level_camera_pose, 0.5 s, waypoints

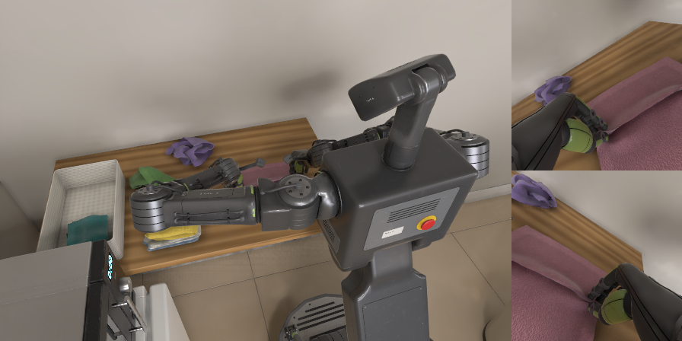R 105 939 915, -16 99 0, -24 -4 97, 2, tips 14 37 125, 23 53 126, 4 55 125, -12 48 122, -27 49 110. L -90 938 870, 15 99 7, 24 3 -97, 1, tips 19 -35 126, 26 -50 126, 4 -53 125, -12 -47 122, -28 -49 110. Base. Camera 1863, -2 71 71, 100 3 0
R526735479484599500476496597002t500500500i500500500m500500500r500500500l500500500 L477734468515599507524503403001t500500500i500500500m500500500r500500500l500500500 B500500500

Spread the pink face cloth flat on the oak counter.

R526724480484599500475496597000t503521492i498487495m501495498 L477725468515599507525503403000t499475491i494512495m501505497
